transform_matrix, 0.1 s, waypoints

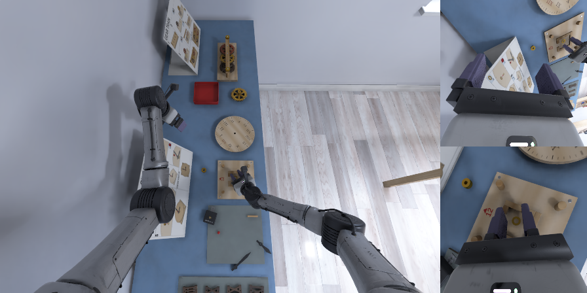R 420 -80 54, 68 40 -62, 50 -87 -1, 30. L 587 190 310, 8 -18 -98, -58 -81 9, 94. Base. Head 0 69. Camera 216 0 983, 36 0 -93, 0 -100 0
right matrix: 0.541 0.501 0.676 0.420 0.306 -0.866 0.397 -0.080 0.784 -0.008 -0.621 0.054; gripper: 0.030
left matrix: 0.807 -0.585 0.084 0.587 -0.566 -0.806 -0.175 0.190 0.170 0.094 -0.981 0.310; gripper: 0.094
base: 0.000 0.000 0.000
head: 0.001 1.202

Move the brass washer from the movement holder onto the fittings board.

right matrix: 0.514 0.548 0.660 0.421 0.335 -0.836 0.434 -0.078 0.790 -0.002 -0.613 0.046
head: 0.009 1.195
